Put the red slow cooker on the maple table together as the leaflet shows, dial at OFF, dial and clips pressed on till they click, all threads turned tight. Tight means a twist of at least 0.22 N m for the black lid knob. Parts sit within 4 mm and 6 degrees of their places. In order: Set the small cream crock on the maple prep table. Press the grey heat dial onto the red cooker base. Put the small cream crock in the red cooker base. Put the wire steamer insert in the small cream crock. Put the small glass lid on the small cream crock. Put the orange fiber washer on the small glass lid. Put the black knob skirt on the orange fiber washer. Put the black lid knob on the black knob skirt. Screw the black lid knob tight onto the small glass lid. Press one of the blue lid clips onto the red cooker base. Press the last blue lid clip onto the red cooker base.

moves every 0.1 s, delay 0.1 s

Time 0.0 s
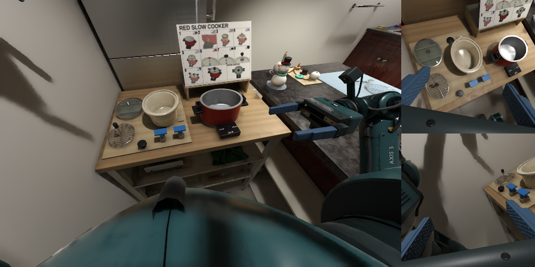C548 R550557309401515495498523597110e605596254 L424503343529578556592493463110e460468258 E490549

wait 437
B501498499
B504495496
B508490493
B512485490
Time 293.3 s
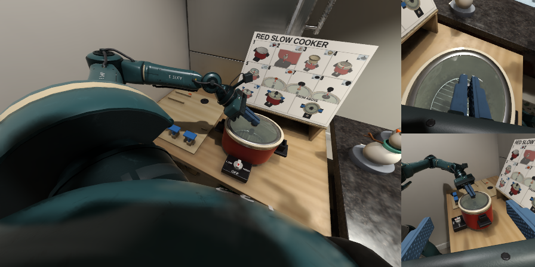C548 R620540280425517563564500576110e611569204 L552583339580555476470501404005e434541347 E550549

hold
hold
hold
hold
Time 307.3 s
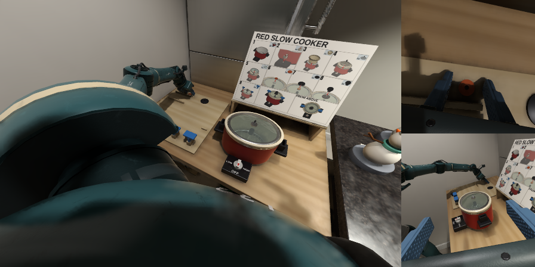C549 R617542281425517563564500577110e608571206 L480623448531582548584500446046e448554352 E550549

hold
hold
hold
hold
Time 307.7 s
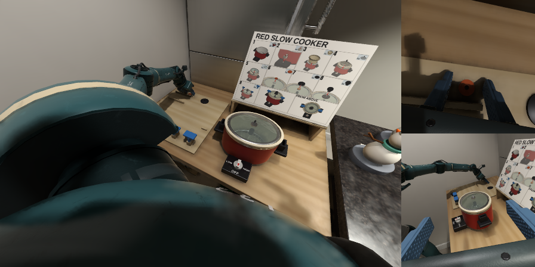C549 R617542281425517563564500577110e608571206 L480623448531582548584500446046e448554352 E550549

hold
hold
hold
hold
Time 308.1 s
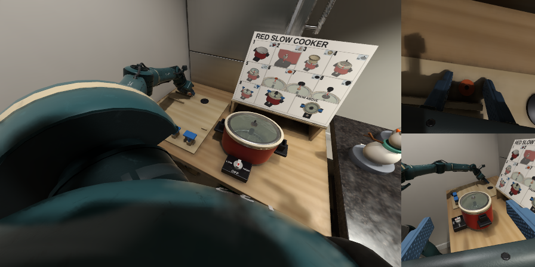C549 R617542281425517563564500577110e608571206 L480623448531582548584500446046e448554352 E550549

hold
hold
hold
hold
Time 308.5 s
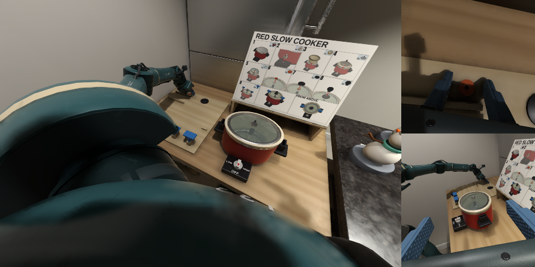C549 R617542281425517563564500577110e608571205 L480623448531582548584500446046e448554352 E550549

hold
hold
hold
hold
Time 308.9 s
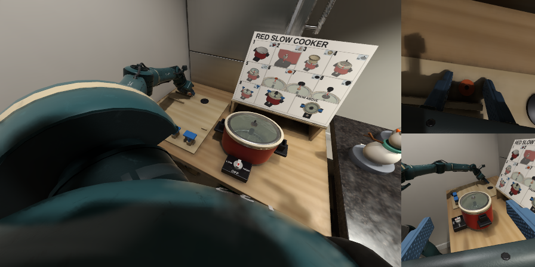C549 R617542281425517563564500577110e608571205 L480623448531582548584500446046e448554352 E550549

hold
hold
hold
hold
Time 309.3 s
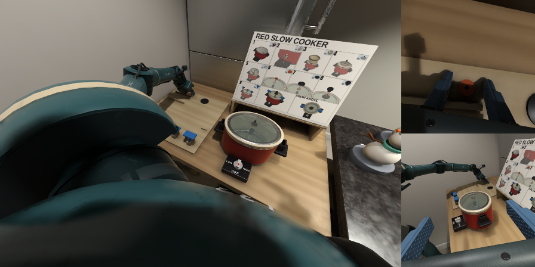C549 R617542281425517563564500577110e608571205 L480623448531582548584500446046e448554352 E550549

hold
hold
hold
hold
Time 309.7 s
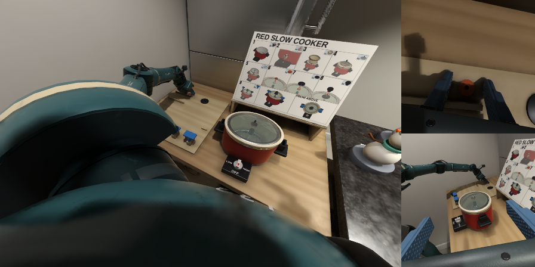C549 R617542281425517563564500577110e608571205 L480623448531582548584500446046e448554352 E550549

L500503500
L500502500500500501464
L500501500
hold
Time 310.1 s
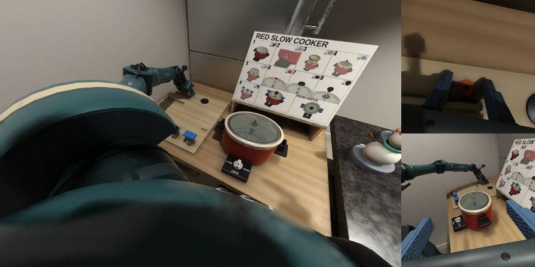C548 R620540280425517563564500576110e611569205 L483621448531582548584500445041e450552352 E550549

hold
hold
hold
L500501500500500500500
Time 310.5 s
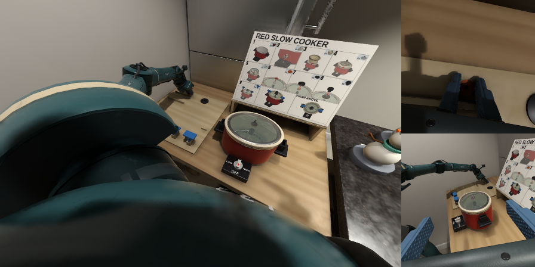C548 R620540280425517563564500577110e611569205 L483621448531582548584500446022e450552352 E550549

hold
hold
hold
hold
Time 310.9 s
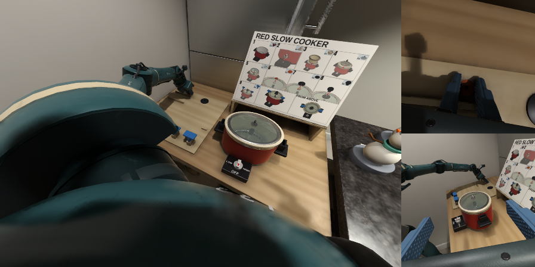C548 R620540280425517563564500576110e611569204 L483621448531582548584500446022e450552352 E550549

hold
hold
hold
hold
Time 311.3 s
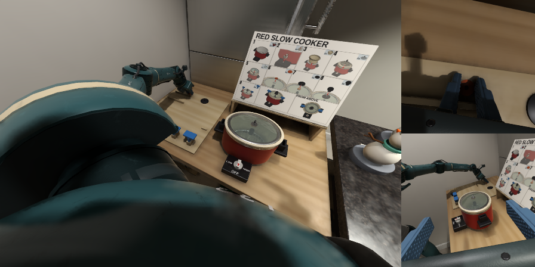C548 R620540280425517563564500576110e611569204 L483621448531582548584500446022e450552352 E550549

hold
hold
hold
hold
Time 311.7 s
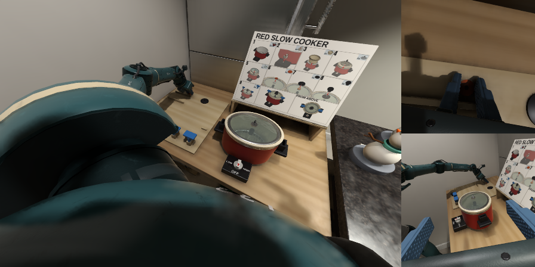C548 R620540280425517563564500576110e611569204 L483621448531582548584500446022e450552352 E550549

hold
hold
hold
hold
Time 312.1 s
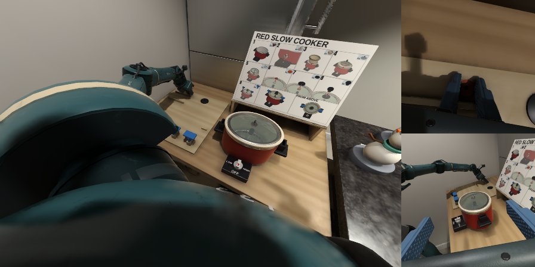C548 R620540280425517563564500576110e611569204 L483621448531582548584500446022e450552352 E550549

hold
hold
hold
hold
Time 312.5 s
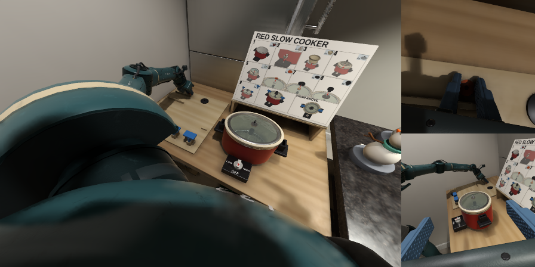C548 R620540280425517563564500576110e611569204 L483621448531582548584500446022e450552352 E550549

hold
hold
hold
L502488496
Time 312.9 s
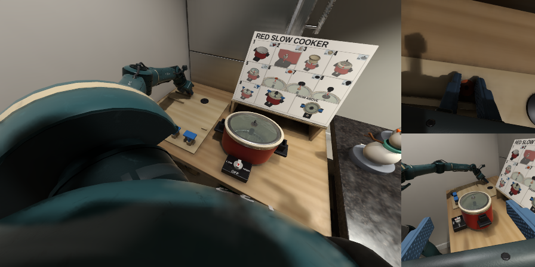C548 R620540280425517563564500576110e611569205 L483621448531582548584500446022e450552352 E550549

L506474489
L512467478
L518467467
L521467463
